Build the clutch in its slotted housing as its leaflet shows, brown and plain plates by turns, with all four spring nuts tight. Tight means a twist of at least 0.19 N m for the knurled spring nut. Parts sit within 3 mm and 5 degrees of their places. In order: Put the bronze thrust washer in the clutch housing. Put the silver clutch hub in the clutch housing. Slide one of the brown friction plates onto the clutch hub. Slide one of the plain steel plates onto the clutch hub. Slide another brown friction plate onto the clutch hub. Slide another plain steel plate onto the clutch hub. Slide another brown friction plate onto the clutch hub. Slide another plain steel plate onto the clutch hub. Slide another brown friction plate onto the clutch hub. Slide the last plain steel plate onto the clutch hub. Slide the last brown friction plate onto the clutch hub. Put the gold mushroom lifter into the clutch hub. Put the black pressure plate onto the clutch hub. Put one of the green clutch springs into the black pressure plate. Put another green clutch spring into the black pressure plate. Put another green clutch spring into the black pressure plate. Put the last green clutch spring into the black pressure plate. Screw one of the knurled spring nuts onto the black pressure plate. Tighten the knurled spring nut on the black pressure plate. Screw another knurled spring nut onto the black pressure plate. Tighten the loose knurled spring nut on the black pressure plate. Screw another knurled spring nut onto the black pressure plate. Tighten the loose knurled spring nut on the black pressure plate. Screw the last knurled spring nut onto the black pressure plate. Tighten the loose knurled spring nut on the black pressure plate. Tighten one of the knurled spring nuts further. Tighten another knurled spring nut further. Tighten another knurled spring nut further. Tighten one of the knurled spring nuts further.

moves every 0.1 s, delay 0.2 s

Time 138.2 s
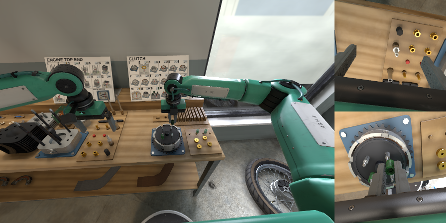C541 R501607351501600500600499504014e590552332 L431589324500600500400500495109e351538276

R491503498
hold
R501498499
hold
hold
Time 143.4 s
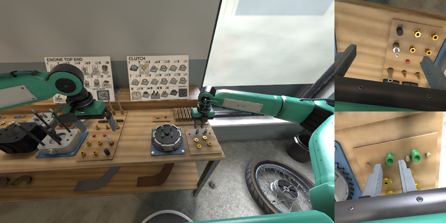C541 R545624357500600500600500505027e627560312 L431589324500600500400500495109e351538276

hold
R500504500
R500510500
R500515500
R501517499
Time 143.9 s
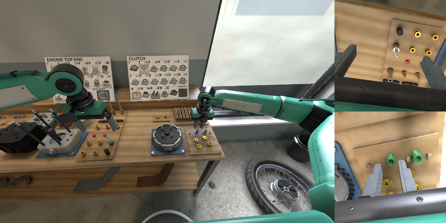C541 R545626358500600500600500505027e626561313 L431589324500600500400500495109e351538276

R501513499
R500506499
R500502499
hold
hold
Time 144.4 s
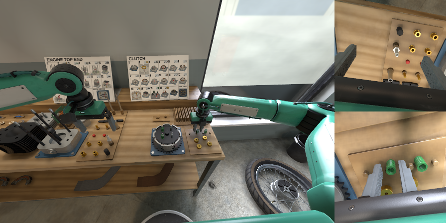C541 R545632358500600500600500505027e626564313 L431589324500600500400500495109e351538276

R500499499500500500480
hold
hold
hold
hold
